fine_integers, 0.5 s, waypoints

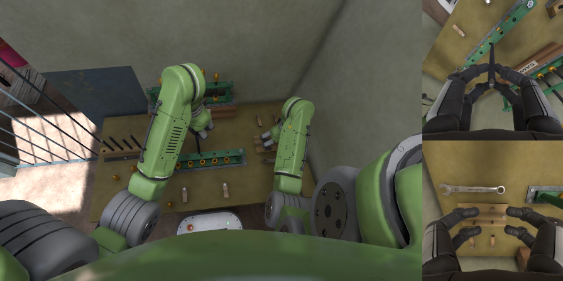R 407 -319 117, -1 0 -100, -3 100 0, 41, tips 19 -28 131, 18 29 131, -18 28 131, -18 -28 131. L 407 -6 315, 11 -10 -99, 71 71 1, 5, tips 18 9 146, 18 -12 146, -18 -5 145, -18 5 145. Base. Camera 94 -9 881, 43 -5 -90, -11 -99 0
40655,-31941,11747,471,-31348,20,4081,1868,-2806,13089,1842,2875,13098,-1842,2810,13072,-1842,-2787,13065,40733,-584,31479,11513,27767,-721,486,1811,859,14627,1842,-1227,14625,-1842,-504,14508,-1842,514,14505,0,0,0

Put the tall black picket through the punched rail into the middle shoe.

40681,-31866,11749,464,-31349,38,4072,1863,-2768,13059,1842,2863,13056,-1842,2820,13063,-1842,-2750,13073,40222,-1532,31279,11516,27755,-813,0,1815,-855,13734,1842,1450,13223,-1842,1713,13264,-1842,-1626,13254,14,-23,-1
